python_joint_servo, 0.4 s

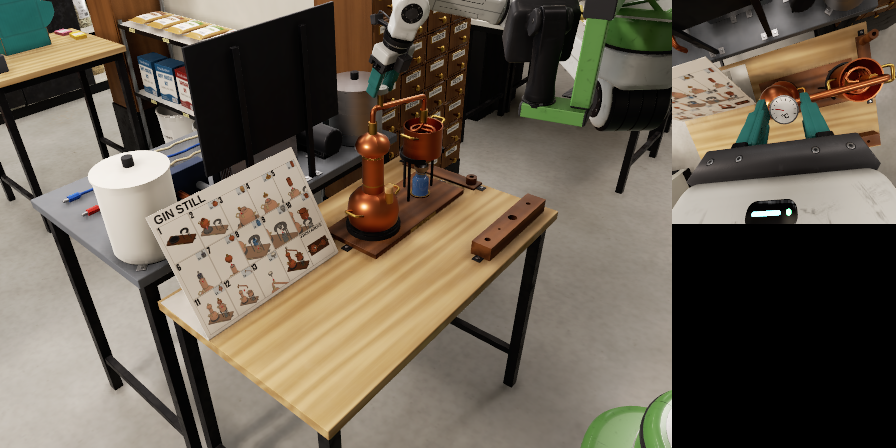R joints 62 93 -75 95 -103 89 50, 875 -132 403, 38 -11 -92, -30 -95 0, 44. Torso joints 435. Base. Camera 278 1081 921, 43 -71 -56, -87 -50 -4
arm.servo_j([1.076, 1.622, -1.314, 1.658, -1.806, 1.561, 0.865])
arm.gripper.move(0.044)
torso.move(0.435)
base.move(0.000, 0.000, 0.000)

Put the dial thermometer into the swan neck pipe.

arm.servo_j([1.077, 1.626, -1.310, 1.661, -1.802, 1.565, 0.867])
arm.gripper.move(0.054)
